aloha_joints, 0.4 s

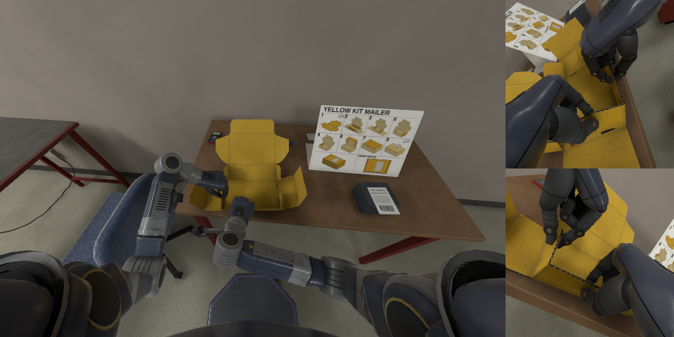R joints -3 16 -74 96 -43 -94 80, 389 46 56, 34 -7 -94, 92 -16 35, 0, tips 15 41 122, 17 52 123, 6 45 62, -10 43 56, -22 42 51. L joints 35 24 -36 89 59 -97 -69, 437 120 73, -1 -14 -99, -12 98 -13, 0, tips 15 -42 123, 17 -53 125, 6 -45 63, -10 -42 56, -22 -42 51. Torso joints 610. Base. Head 0 52. Camera 107 1 665, 62 0 -78, 0 -100 0
[0.618, 0.422, -0.636, 1.554, 1.035, -1.693, -1.205, 0.00, 0.015, -0.042, 0.123, 0.017, -0.053, 0.125, 0.006, -0.045, 0.063, -0.010, -0.042, 0.056, -0.022, -0.042, 0.051, -0.049, 0.272, -1.286, 1.670, -0.743, -1.640, 1.405, 0.00, 0.015, 0.041, 0.122, 0.017, 0.052, 0.123, 0.006, 0.045, 0.062, -0.010, 0.043, 0.056, -0.022, 0.042, 0.051, 0.610, 0.000, 0.000, 0.000, -0.001, 0.899]

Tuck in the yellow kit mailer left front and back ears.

[0.571, 0.487, -0.628, 1.430, 1.064, -1.664, -1.208, 0.00, 0.021, -0.075, 0.104, 0.024, -0.020, 0.104, 0.006, -0.045, 0.063, -0.011, -0.042, 0.056, -0.022, -0.042, 0.051, -0.107, 0.389, -1.137, 1.672, -0.473, -1.692, 1.297, 0.00, 0.021, 0.068, 0.107, 0.023, 0.025, 0.106, 0.006, 0.045, 0.063, -0.010, 0.043, 0.056, -0.022, 0.042, 0.051, 0.610, 0.000, 0.000, 0.000, -0.001, 0.899]
